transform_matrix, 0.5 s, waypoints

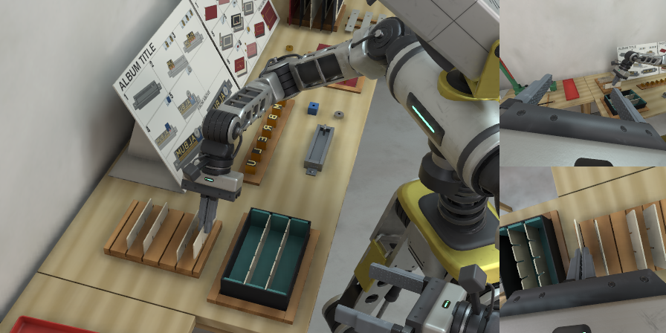R 458 -142 78, 25 34 -91, 81 -59 0, 2. L 356 286 357, 67 -73 -14, -74 -62 -28, 110. Base. Camera 687 748 1051, -25 -71 -66, -95 31 4
right matrix: 0.537 0.806 0.248 0.458 0.733 -0.591 0.337 -0.142 0.418 0.001 -0.908 0.078; gripper: 0.002
left matrix: -0.116 -0.736 0.666 0.356 -0.290 -0.617 -0.732 0.286 0.950 -0.278 -0.142 0.357; gripper: 0.110
base: 0.000 0.000 0.000

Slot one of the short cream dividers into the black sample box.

right matrix: 0.753 0.558 0.349 0.442 0.507 -0.830 0.234 -0.113 0.420 0.001 -0.907 0.101; gripper: 0.000
